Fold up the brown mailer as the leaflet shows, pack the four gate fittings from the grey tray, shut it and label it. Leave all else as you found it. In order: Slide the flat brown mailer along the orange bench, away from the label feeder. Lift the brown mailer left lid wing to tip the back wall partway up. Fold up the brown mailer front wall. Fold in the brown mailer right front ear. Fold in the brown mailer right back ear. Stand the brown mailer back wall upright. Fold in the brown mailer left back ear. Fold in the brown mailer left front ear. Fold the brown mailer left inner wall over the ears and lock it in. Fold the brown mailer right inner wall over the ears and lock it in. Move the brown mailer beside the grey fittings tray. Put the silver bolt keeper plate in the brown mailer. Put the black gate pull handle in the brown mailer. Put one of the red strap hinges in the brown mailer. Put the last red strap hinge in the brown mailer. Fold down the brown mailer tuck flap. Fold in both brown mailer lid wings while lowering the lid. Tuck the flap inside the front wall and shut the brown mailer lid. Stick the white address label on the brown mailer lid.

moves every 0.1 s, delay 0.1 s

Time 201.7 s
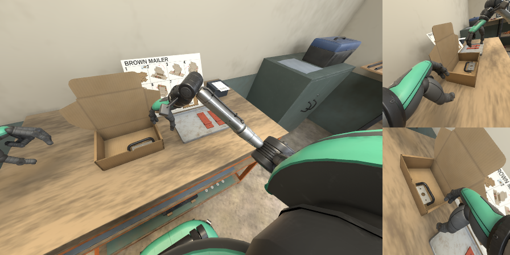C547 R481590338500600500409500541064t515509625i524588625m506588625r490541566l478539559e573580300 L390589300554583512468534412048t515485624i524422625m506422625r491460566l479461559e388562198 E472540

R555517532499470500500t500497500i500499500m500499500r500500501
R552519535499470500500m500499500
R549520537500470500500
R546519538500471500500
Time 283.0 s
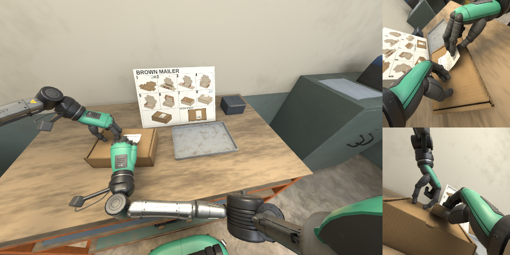C545 R439597322471553580495416554000t515542624i523551625m505551625r491540559l479541553e540596268 L418603334498600500404498473024t515473625i524435625m506435624r490460566l478461559e387538250 E488537

Li500498501
Rr499501499l500501498 Lm501498501
Lm501497502
hold
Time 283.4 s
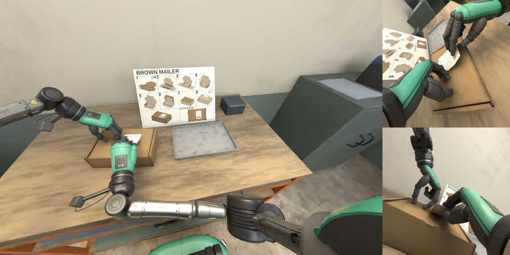C545 R439597322471553580495416554000t515542624i523551625m505551625r490541557l478542551e540596269 L418603335498600500404498473024t515474625i524435625m506435624r490460566l478461559e387538251 E488537

Rr500501499 Li500497502
R499499502 Li500496502m500496502
R499494504
R499489506 Li500495501
R499486508 Li500494501m500495502
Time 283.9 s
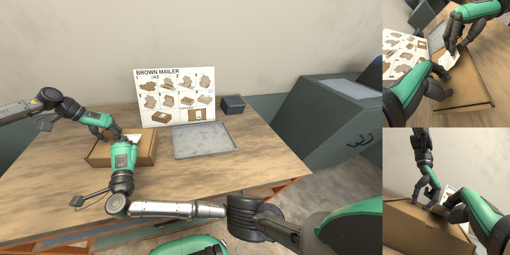C545 R439596323471553580495416554000t515542624i523551625m505551625r490542556l478542551e540596269 L418603335499600500404499473023t515473625i523436625m506435625r490460566l478461559e387538250 E488537

R499486510
R498485515500500501500 Li501494501
R498485519500499501500 Li501494501m501495502
R498484522500499501500 Li501493501
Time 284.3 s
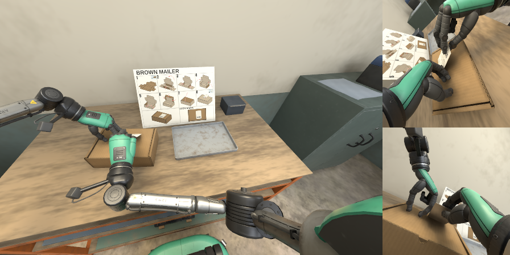C545 R438590326471553580495416554000t515542624i523551625m505551625r490542556l478542551e539594271 L418603334499600500404499473023t515473624i523435625m506434625r490460566l478461559e387538250 E488537

R498484523499499501500 Lm500494503
R497485523499499501500t503530484r500501499e498491513 Li501493502
R497486521500499501500
R498491515 Li501493502
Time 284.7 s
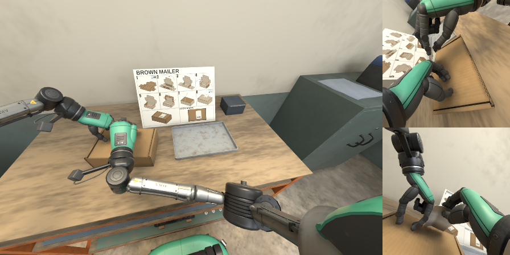C545 R437584335469553579496416554000t514542624i523551625m505551625r490542556l478542551e538592275 L418603334498600500404499473024t515473624i523434625m506434625r490460566l478461559e387538250 E488537

hold
R500500502 Lm500494502
hold
hold
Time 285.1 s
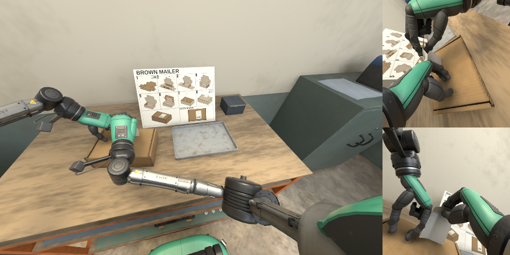C545 R437581338469552579496416554000t514542624i523551625m505551625r490543556l478542550e538590277 L418603334499600500404499473024t515473625i523434625m506434625r490460566l478461559e387538250 E488537

Li501492502
hold
R499502503
Li501492501
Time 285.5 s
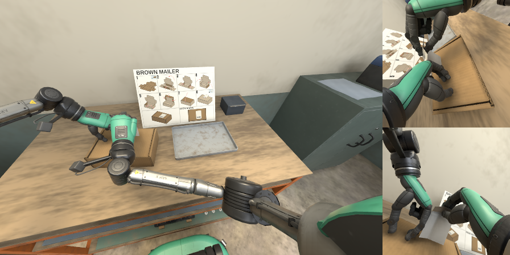C545 R437581338469552579496416554000t514542624i523551625m505551625r490543556l478542550e538590277 L418603334499600500404499472025t515473625i523434626m506433625r490460566l478461559e387538250 E488537

hold
hold
L495506500
L489502501m500495503
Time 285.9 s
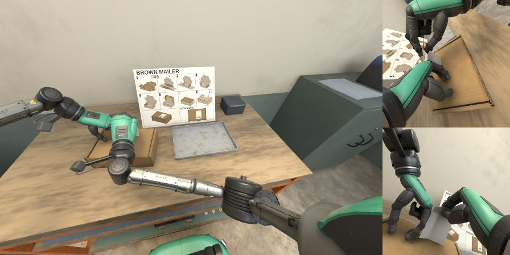C545 R437581338469552579496416554000t514542624i523551625m505551625r490543556l478542550e538590277 L418603334499600500404499473025t515473625i523434625m506433625r490460566l478461559e387538250 E488537

L482497502
L478493502i501500500
L477488500498498499500i500506499m500502500
L478483499497495496500m500504498
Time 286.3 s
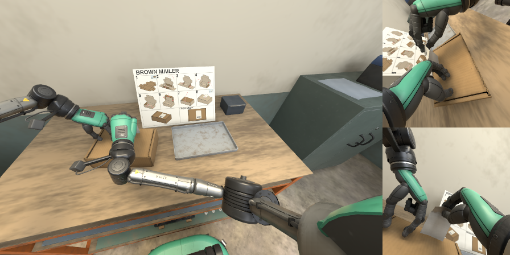C545 R437581338469553579496416554000t514542624i523551625m505551625r490543556l478542550e538590276 L412601334498600499404498473031t515473625i525426627m506428628r490460566l478461559e387537250 E488537

L481481498494491492500i499505499m500505498
L483482497491488489500m500504498
L486483497488485486500
L487484497488484485500
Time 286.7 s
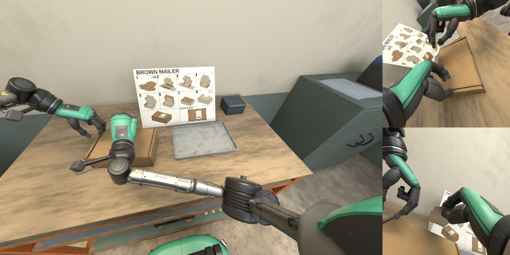C545 R437581338469552579496416554000t514542624i523551625m505551625r490543556l478542550e538590276 L405594333508599492407505462026t515473625i524433625m506432626r490460566l478461559e387537250 E488537

L492489497492489490500
hold
hold
hold
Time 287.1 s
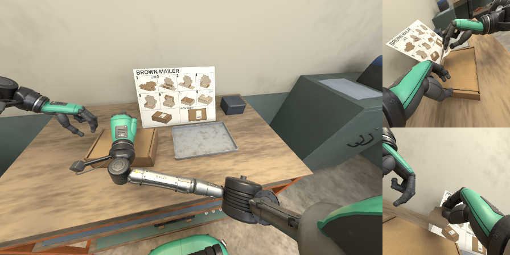C545 R437581338469552579496416554000t514542624i523551625m505551625r490543556l478542550e538590276 L402590332524596484416513448025t515473625i524433625m506433625r490460566l478461559e387537250 E488537

Rt502530484m500484490
hold
R500501499 L500500500
R500505497500501500500e500498503
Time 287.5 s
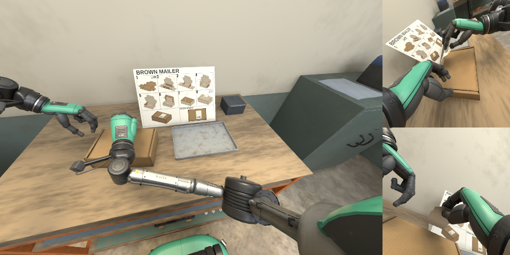C545 R437582338469552579496416554000t514542624i523551625m506551625r490543556l478542550e538590276 L402590332524596484415512448025t515473625i524433625m506433625r490460566l478461559e387537250 E488537

R499511494e499496506
R499515492500502500500e499497504
R500517491e499498502
R500517489e500498503
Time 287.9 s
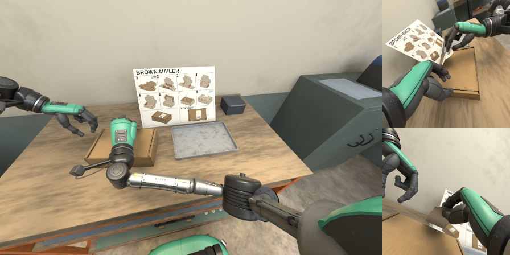C545 R437585336470552580497416554000t514542624i523551625m506551625r490543556l478542550e538589278 L402590332524596484415512448025t515473625i524433625m506433625r490460566l478461559e387537250 E488537

R501517487e501500501 L501500500
R501518487e501503496 L508501504501503504500
R501518488e500505493 L517501509502506509500
R501516490e500504494 L529502515504511517500
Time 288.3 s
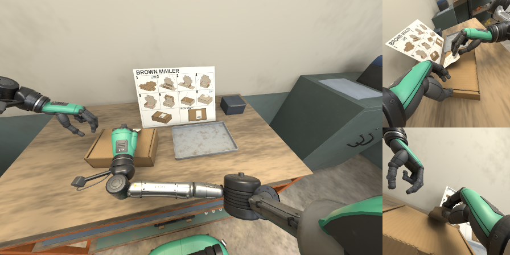C545 R437592331470552580497416554000t514542624i523551625m506551625r490543556l478542550e538589278 L403590332522596484415511449025t515473625i524433625m506433625r490460566l478461559e388537250 E488537

R501513492 L538503520505514522500
R501508495 L543504521506516524500
L543506520506515522500
L538511514504510516500
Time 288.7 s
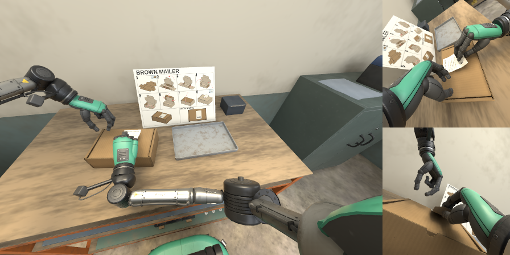C545 R437597328470552580497416554000t514542624i523551625m506551625r490543556l478542550e539591276 L413591339498599487408493462025t515473625i524433625m506433625r490460566l478461559e393533258 E488537

L532516509503506509500
L528521504
L525520502
L516513500500500500500
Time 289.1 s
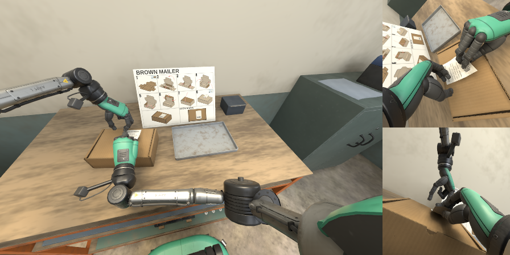C545 R437598328470552580497416554000t514542624i523551625m506551625r490543556l478542550e538591276 L428598345477597494406476474025t515473625i524433625m506433625r490460566l478461559e399532264 E488537

R500499500 L506505500
hold
hold
hold
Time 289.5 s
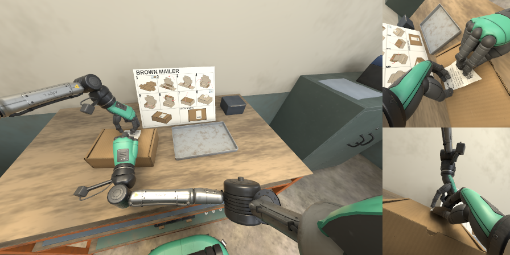C545 R437598328470552580497416554000t514542624i523551625m506551625r490543556l478542550e538591276 L432601345476597493407476474025t515473625i524434625m506433625r490460566l478461559e400534265 E488537

hold
hold
R500499498
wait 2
R500498498
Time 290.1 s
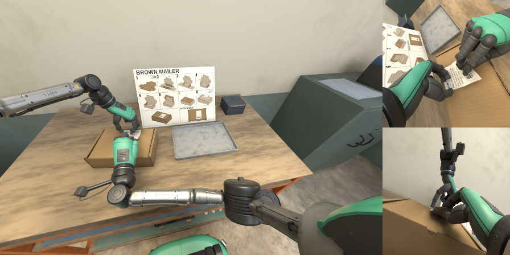C545 R437598328470553580497416554000t514542624i523551625m506551625r490543556l478542550e538591275 L432601345477597493406476474025t515473625i524434625m506433625r490460566l478461559e400534265 E488537

L500504499
L500508499
L500511499i500498501
L500510500m500498501
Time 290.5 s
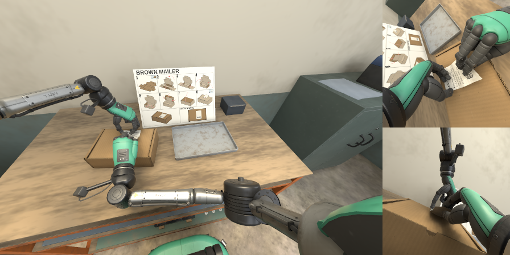C545 R437597328470552580497416554000t514542624i523551625m506551625r490543556l478542550e538591276 L432602345477597494406476474022t515473625i523438624m506436624r490460566l478461559e400534266 E488537

Li500493502m500496502
L499507500i501490503
R500500501 Li501489503m500494503
Li502487503m500493503
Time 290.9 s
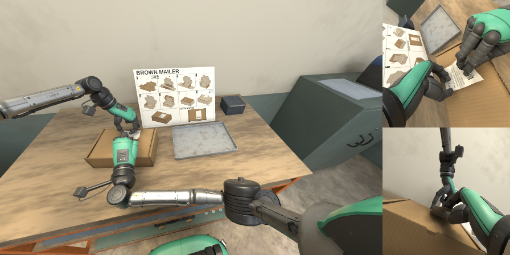C545 R437597328470552580497416554000t514542624i523551625m506551625r490543556l478542550e538591276 L432602345477597494406477474020t515473625i522440624m506437624r490460566l478461559e400534266 E488537

Li502487503m501492503
Li502486503
Li502487503m501493503
Li502487503m500493503
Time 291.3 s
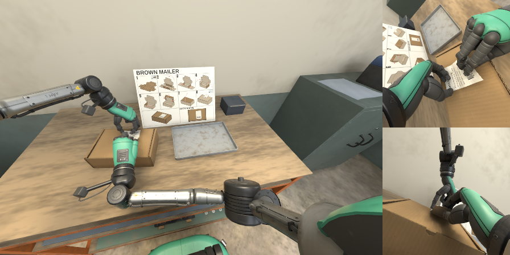C545 R437597328470552580497416554000t514542624i523551625m506551625r490543556l478542550e538591276 L432602345477597494406477474023t515473625i523436625m506434625r490460566l478461559e400534266 E488537

Li502486503
Rt501519492i498490496m499490495 Lm500493503
Rt500503499i500498499m500498499 L499508499i502486502
Rt500499500i500501500m500501500 Li503485502
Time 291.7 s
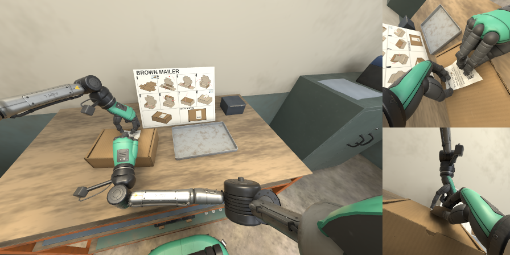C545 R437597328470552580497416554000t514541624i524551625m505551625r490543556l478542550e538591276 L432602345478597495406477474024t515473625i523435625m506433625r490460566l478461559e400534266 E488537

Rt500499500i500502500m501502500 L499508500
Rt500499500i500502500m500502500 L500507500
Rt500498500i500503500m500503500 Lm500494502
Rt500492500i500508500m500508500r500499502l500498502 Li502486502
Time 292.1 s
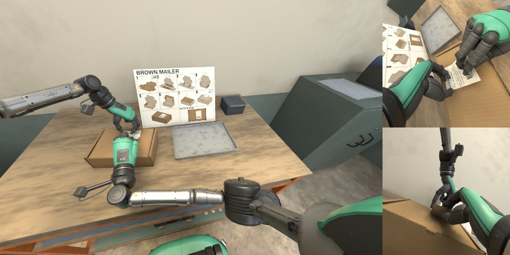C545 R437597328470552580497416554000t514539624i524553625m506553625r490543556l478542550e538591276 L432601345477597494406477474025t515473625i524433626m506432626r490460566l478461559e400534266 E488537

Rt501488500i500510500m500510500r500499503l500499503
Rt501487500r500498507l501498506 L500507500m500495502
Rt502490500r500500505l501498505
Rr500499503l500499502 Li502487501m500496501
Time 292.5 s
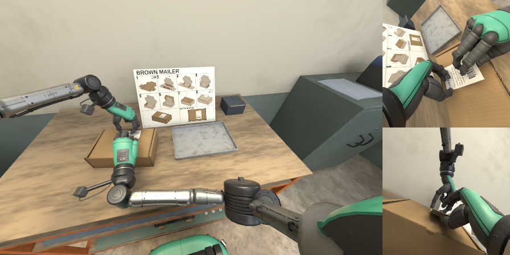C545 R437597328470552580497416554021t514527624i524563625m506563625r490541561l479540555e538591276 L432601345477597494406477474026t515473625i524433626m506432626r490460566l478461559e400534266 E488537

Rr500500502l500499503
Rt502500500r500500502l500500502 L501506500
Rt502502500r500500502 L501506500
Rt502503500r500500502l500500502
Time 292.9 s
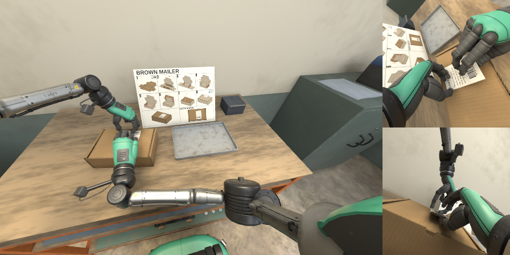C545 R437597328470552580497416554025t514524624i524563625m506564625r490541564l478539558e539591276 L432601345477597494406476474026t515473625i524432625m506432625r490460566l478461559e400534266 E488537

Rt502503500 Lm500497502
Rt502503500r500500502 Li502489502
Lm500498501
Rt502502501
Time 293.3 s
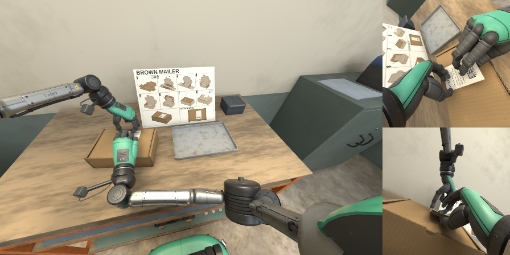C545 R437597328470552580497416554021t515527624i524563625m506564625r490541566l478539560e539591276 L432601345477597494406476474026t515473625i524432625m506432626r490460566l478461559e400534266 E488537

R500501500t501502501
R500501498 Li502490502
R500501497 Lm500498501
R500500497
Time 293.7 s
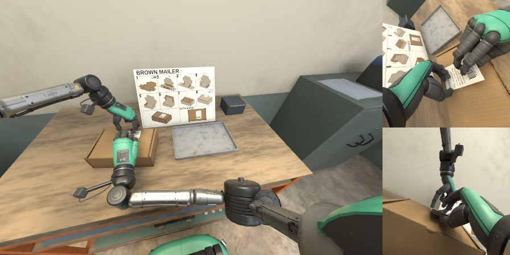C545 R437597327470552580497416554020t516529625i524563625m506564625r490541566l478539560e539591276 L432601345477597494406477474026t515473625i524432626m506432626r490460566l478461559e400534266 E488537

R500499497 L500507499m500499501
R500499496 Li501490501m500499500
Rt499501499
Li501491501
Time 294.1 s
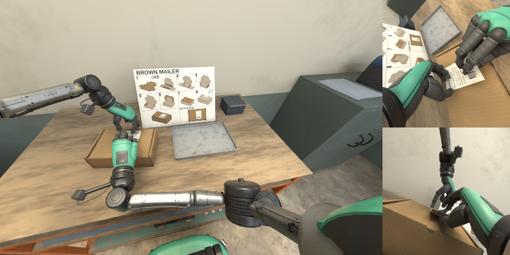C545 R437597326470552580497416554019t516529625i524563625m506564625r490541566l478539560e539591275 L432601345477597494406477474026t515473625i524432626m506432626r490460566l478461559e400534266 E488537

Lm500499500
Lm500499500
Lm500500501
Lm500500501
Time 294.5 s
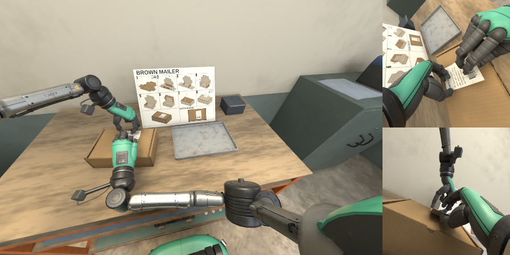C545 R437597326470552580497416554018t515530624i524563625m506564625r490541566l478539560e539591275 L432601345477597494406477474026t515473625i524433625m506432625r490460566l478461559e400534266 E488537

R499501502 Li501491502
Lm501500500
R500501502 Lm501500500
Li501491502m500500499
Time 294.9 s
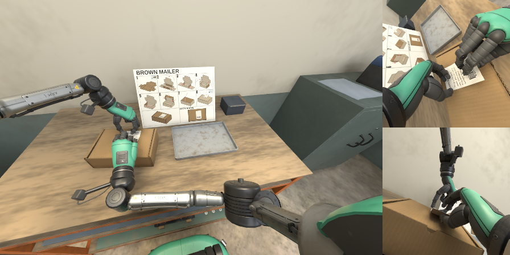C545 R437597326470552580497416554018t515530624i524563625m506564625r490541566l478539560e538591275 L432601345477597494406477474025t515473625i524433626m507433626r490460566l478461559e400534266 E488537

Lm499500500
hold
hold
R499500499 Li502491501
R499500497
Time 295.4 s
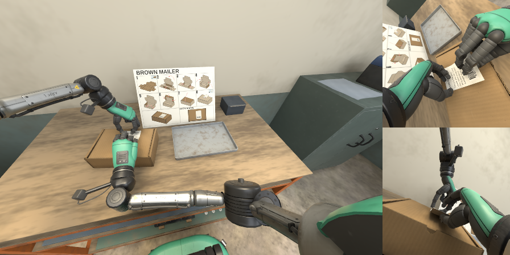C545 R437597326470552580497416554018t515530624i524563625m506564625r490541566l478539560e539591275 L432601345478597494406477474025t515473625i523433626m506433626r490460566l478461559e400534266 E488537

R500500495
R500500494
R500500494 Li501492501
R500500493
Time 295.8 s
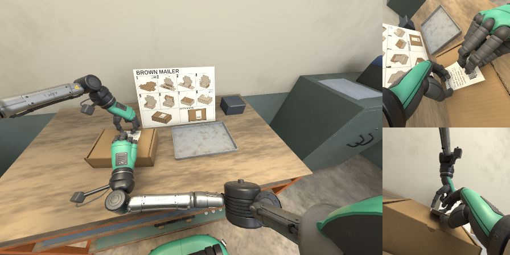C545 R437597324470552580497416554018t515530624i524563625m506564625r490541566l478539560e539592275 L432601345477597494406477474025t515473625i524433625m506433626r490460566l478461559e400534266 E488537

R500500490 Lm501500500
R500500488
R500499491 L499507500m501500500
hold
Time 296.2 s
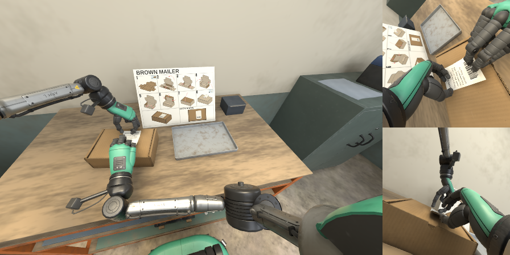C545 R438597320470552580497416554018t515530624i524563625m506564625r490541566l478539560e539593273 L432601345477597494406477474025t515473625i524433625m507434625r490460566l478461559e400534266 E488537

Li501492502
hold
Lm499499500
R504498499
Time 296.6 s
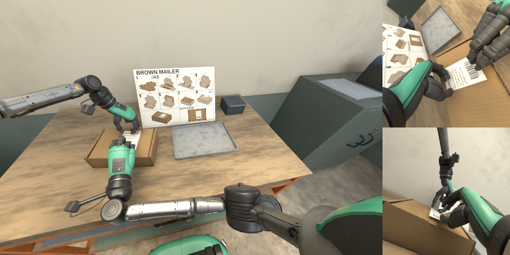C545 R438597319470552580497416554018t515530624i524563625m506564625r490541566l478539560e539593273 L432601345478597494406477474025t515473625i524433625m507434625r490460566l478461559e400534266 E488537

R515491496
R527485494499500499500e526502506
R536483496498498498500e537501509
R543485501497495496500e549498512 Li501492502
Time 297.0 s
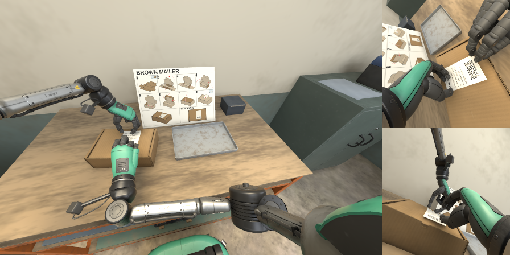C545 R443594318470553580497416555018t515530624i524563625m506564625r490541566l478539560e544594274 L432601345478597494406477474025t515473625i524433625m506433625r490460566l478461559e400534266 E488537

R551489508494490493500e565491513
R557490513492487491500e576481514
R560490515492486490500e581470511
R559490514492486490500e581460506
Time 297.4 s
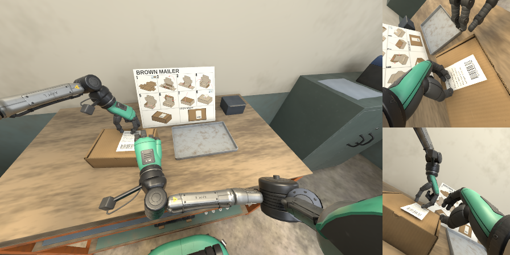C545 R463589320466561572483421559018t515530624i524563625m506564625r490541566l478539560e569590279 L432601345478597494406477474025t515473625i524433625m506433625r490460566l478461559e400534266 E488537

R559491514491485490500e580449500
R550492512492487491500e567449495
R530496507e538468495
hold
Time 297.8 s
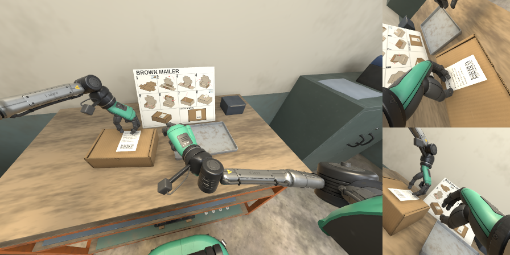C545 R485586324462573557461432562018t515530624i524563625m506564625r490541566l478539560e599572280 L432601345478597494406477474025t515473625i524434625m506433625r490460566l478461559e400534266 E488537

hold
Li502491502
R500500502
hold
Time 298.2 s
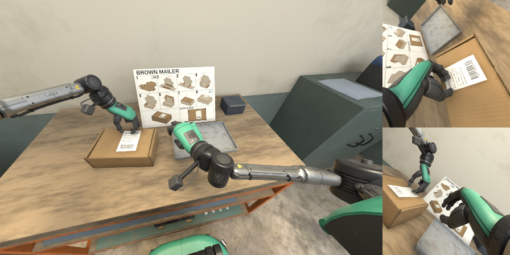C545 R488585325462574556459433562018t515530624i524563625m506564625r490541566l478539560e602569280 L432601345478597494406477474025t515473625i524434625m506433625r490460566l478461559e400534266 E488537

L498507499500500498500i501490502
L498506499502500491500
R499501501 L499506497503499487500
L500505494503499487500
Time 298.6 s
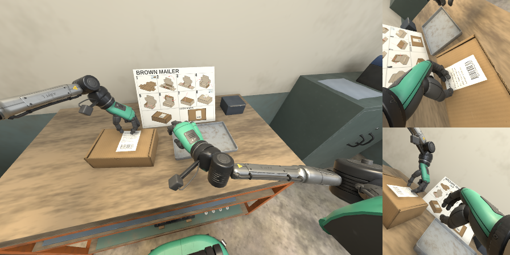C545 R488585325463574556459433562018t515530624i524563625m506564625r490541566l478539560e602569280 L432601345482598495405482474025t515473625i524434626m506433625r490460566l478461559e399535265 E488537

L501504488502500490500
L502503482
L503503477i501495500
L502503476i501498500
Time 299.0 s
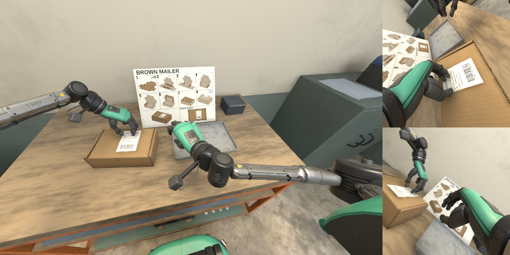C545 R488585325463574556459433562018t515530624i524563625m506564625r490541566l478539560e602569279 L433602341497600499404497473028t515473625i524427627m506433625r490460566l478461559e393538258 E488537

L502504475i501501500
L501504475i501503500
L502503475i500504499
L502503475i500504499
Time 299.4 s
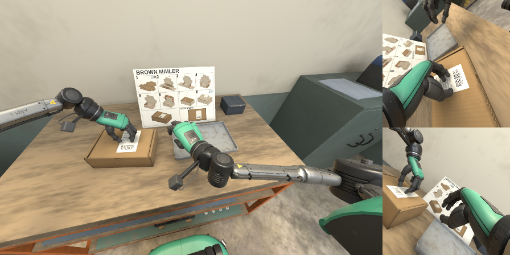C545 R488585325463574556459433562018t515530624i524563625m506564625r490541566l478539560e602569279 L434602332497600499404497473028t515473625i525427627m506433625r490460566l478461559e388537251 E488537

L504503479i500504499
L509503488i500504499
L513503499i500504499
L511503511i500503500
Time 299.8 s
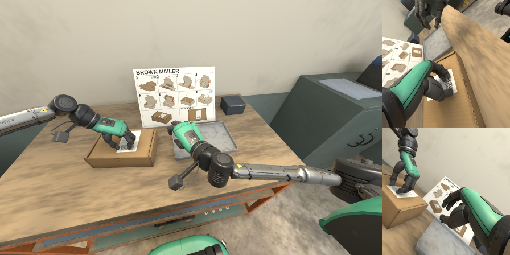C545 R488585325463574556459433562018t515530624i524563625m506564625r490541566l478539560e602569280 L436603325496600499404496473026t515473625i524432625m506433625r490460566l478461559e384537245 E488537

L506502520
L501503526i499499501
L499503528i499497501
L498504529m501498502
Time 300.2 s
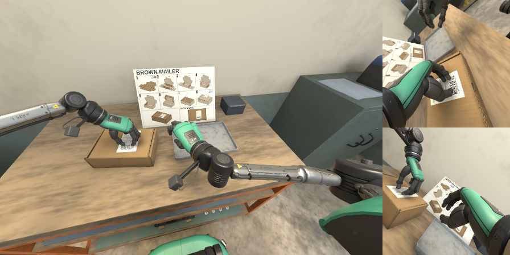C545 R488585325463574556459433562018t515530624i524563625m506564625r490541566l478539560e602569280 L439603331497600499404496473023t515473625i524437625m506434624r490460566l478461559e388538252 E488537

L498504529i500496501
L498504529i500495501
L498504526m500496502
L498505516i500495501
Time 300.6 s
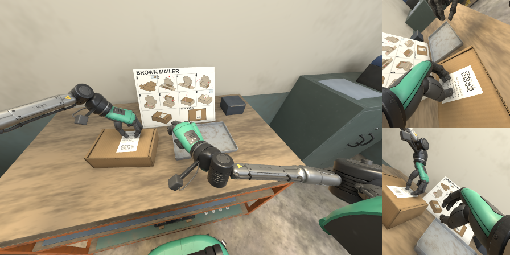C545 R488585325463574556459433562018t515530624i524563625m506564625r490541566l478539560e602569280 L438602342497600499404497473023t515473625i523435625m507435625r490460566l478461559e395539260 E488537

hold
Lm500495502
hold
L499505501t500501500i501496501m500494502
L499495501t500507500i501489500m499488501
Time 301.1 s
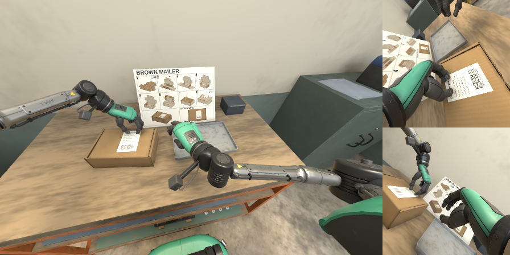C545 R488585325463574556459433562018t515530624i524563625m506564625r490541566l478539560e602569280 L438602346497600499404497473024t515473625i523433625m507434625r490460566l478461559e398540263 E488537

L499483500t500512500i501482500m499480501
L490472497499498498500t500512500i500484499m499482500
L477470492498495496500i500495500m500494499
L459473486496492493500i500502500m501502499
